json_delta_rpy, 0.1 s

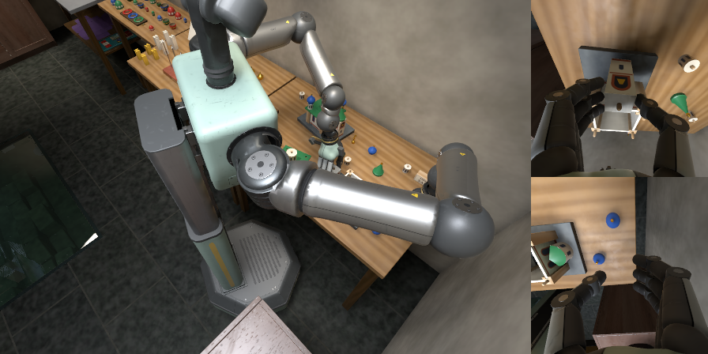R 524 -322 972, 0 0 -100, 36 -93 0, 39, tips 0 -29 145, 23 27 147, 0 28 147, -23 27 146. L 410 -22 915, 11 -25 -96, 92 39 0, 43, tips 0 31 145, 23 -30 146, 0 -30 147, -23 -30 147. Base. Camera -33 -574 1865, 16 54 -82, 93 -36 -5

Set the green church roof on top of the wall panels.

{"left": {"grip": 0.41}}
